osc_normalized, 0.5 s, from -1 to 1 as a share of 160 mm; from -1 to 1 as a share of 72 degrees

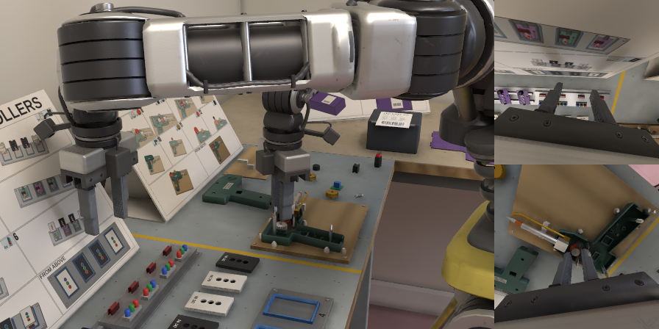R 343 -4 38, 0 0 -100, -86 52 0, 19. L 475 278 100, 0 0 -100, 11 -99 0, 52. Base. Camera -163 810 495, 54 -76 -36, -82 -58 -1

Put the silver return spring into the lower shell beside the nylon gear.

[-0.064, -0.226, 0.234, -0.002, 0.000, 0.180, 0.66, 0.000, 0.000, 0.000, 0.000, 0.000, 0.000, 0.05, 0.000, 0.000, 0.000]
